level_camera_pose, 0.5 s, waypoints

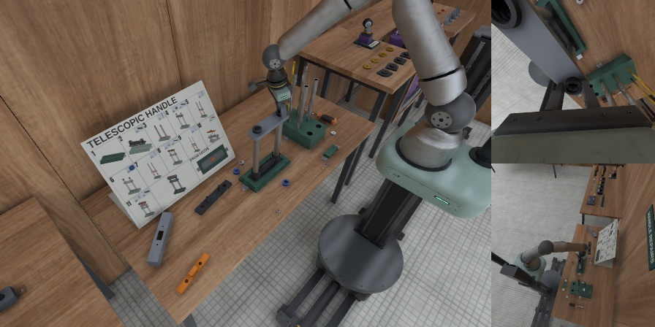R 134 668 866, 20 98 6, -28 0 96, 32. Base. Camera 1633, 0 74 67, 100 0 0
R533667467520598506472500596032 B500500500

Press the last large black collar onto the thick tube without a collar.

R534666467520598506472500596023
